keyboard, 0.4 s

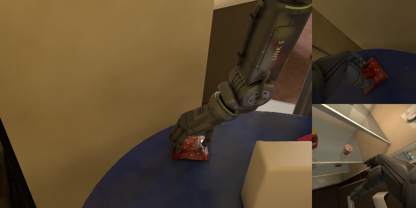R 73 73 1019, 0 100 0, -94 0 33, 81, tips 13 -10 103, 18 89 104, 3 90 105, -11 90 102, -24 88 86. L 85 534 514, -1 100 0, 100 1 -5, 45, tips 13 -11 104, 18 -68 105, 3 -68 105, -10 -69 102, -23 -70 92. Camera 1157, 0 64 77, 100 -1 0

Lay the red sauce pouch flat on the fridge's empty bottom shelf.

L> d7 f3 w10 q2 x7 thumb 0 -4 0 index 0 2 0 middle 0 1 0 ring 0 4 0 little 0 4 0
